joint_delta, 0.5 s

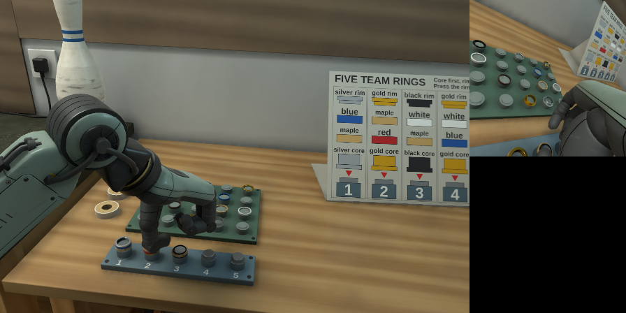R joints 56 -5 128 3 -85 -5, 350 -343 45, 1 -2 -100, 64 -77 2, 19, tips 22 30 129, 23 83 131, 8 53 90, -13 49 79. Torso joints 661. Camera -110 -392 414, 90 -7 -42, -6 -100 4

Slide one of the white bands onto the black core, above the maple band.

R374550458425488607500t500500500i500500500m500500500r500500500
